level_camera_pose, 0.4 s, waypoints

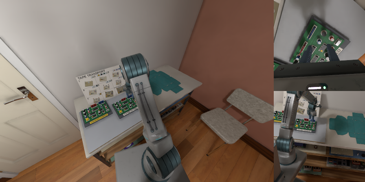R -61 627 584, 0 100 0, 94 0 -34, 42. Base. Camera 727, 0 69 72, 100 0 0
R485657396500600500594500466042 B500500500

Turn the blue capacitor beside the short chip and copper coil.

R485633391500600500595500470087
